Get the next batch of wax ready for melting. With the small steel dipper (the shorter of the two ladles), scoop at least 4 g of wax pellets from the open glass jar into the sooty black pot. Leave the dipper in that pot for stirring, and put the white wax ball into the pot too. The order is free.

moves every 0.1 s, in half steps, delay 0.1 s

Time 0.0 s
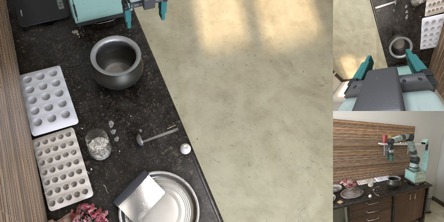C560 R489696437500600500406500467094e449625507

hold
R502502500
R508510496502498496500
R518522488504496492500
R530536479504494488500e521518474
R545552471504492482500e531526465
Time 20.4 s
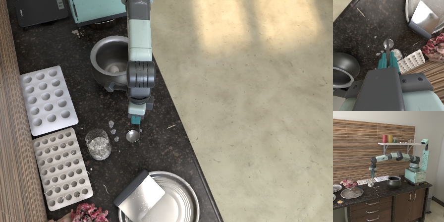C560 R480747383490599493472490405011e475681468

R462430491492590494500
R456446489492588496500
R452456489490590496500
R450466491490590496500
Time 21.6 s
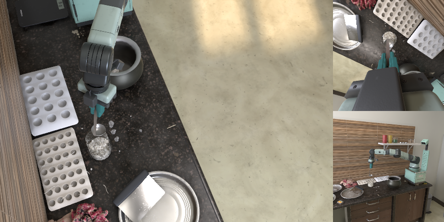C560 R453732378489599492417495556011e465677464

R478520500490582496500e508516498
R486518500490568496500e512516500
R492516502492554496500
R496510502496530498500
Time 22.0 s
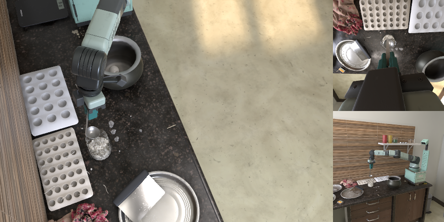C560 R449736378488599491459503591011e467680464

hold
hold
R500498498500500500500
hold
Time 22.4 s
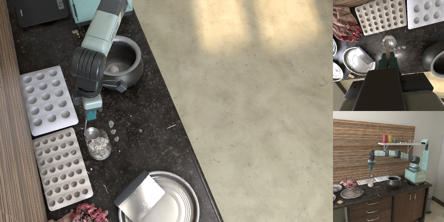C560 R449737378488599492467504594011e467680464

R500500500
R500504502
R500520500
R500540498500500498500
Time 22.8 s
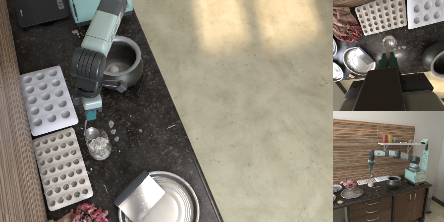C560 R449738378488599492467504594011e467681464

R498560496502500496500
R496570496
R496572496500500498500
R498568496500500496500
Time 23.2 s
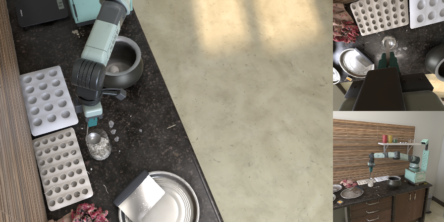C560 R448750377490599493467504594011e467687462

R498552498
R500538500e504524496
R498522506
R496514510
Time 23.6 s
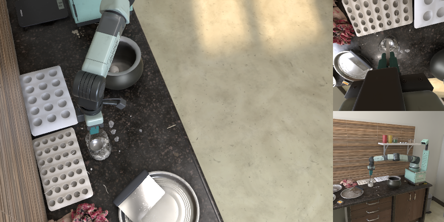C560 R448760377491599493467504594011e467691461

R500508496
R506508482
R502510496
R496510514
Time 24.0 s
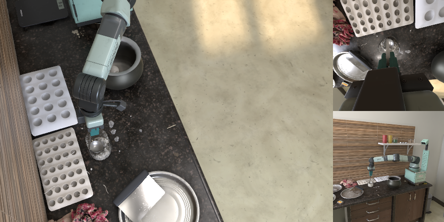C560 R448762376491599493467503594011e466693460

R500510504
R504510486
R500510496
R494510516
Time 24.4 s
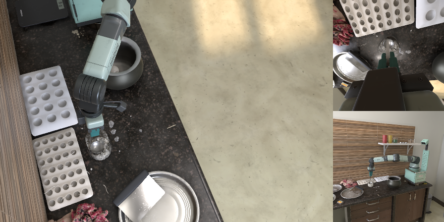C560 R448763376491599493467503594011e466693460

R498510512
R502508498500500504500
R512508496500500514500
R520508502495502524500
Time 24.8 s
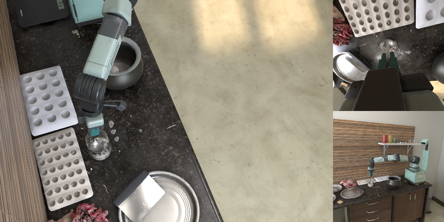C560 R449763377488599492467504594011e469693461

R530510507491502534500
R534512509487500542500
R538516511485500548500e573562544
R536518511485502550500
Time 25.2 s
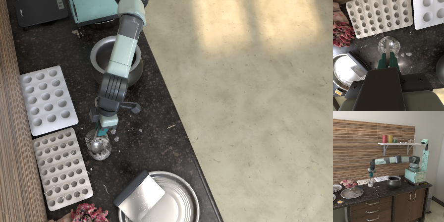C560 R455764379465593485466502594011e482701469

R534522509485502548500
R532526509487500548500
R528526509489500540500
R522520506491500528500
